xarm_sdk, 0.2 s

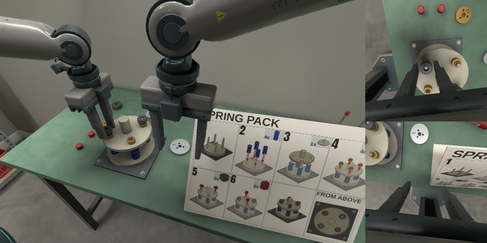R 386 113 207, 0 0 -100, 0 -100 0, 80. L 444 374 138, 0 0 -100, 100 8 0, 40. Base. Head 17 41. Camera 135 27 524, 72 22 -66, 29 -96 0
right.set_servo_cartesian([386.2, 112.7, 207.1, -180.0, -0.2, 0.2])
right.set_gripper_position(532)
left.set_servo_cartesian([444.0, 373.6, 137.9, -179.8, 0.1, 94.8])
left.set_gripper_position(263)
base.move(0.0, 0.0, 0.0)
head.move(17.1, 41.3)

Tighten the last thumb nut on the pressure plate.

right.set_servo_cartesian([386.3, 112.6, 207.1, -180.0, -0.2, 0.2])
left.set_servo_cartesian([444.3, 373.3, 137.7, -180.2, 0.1, 94.9])
left.set_gripper_position(0)
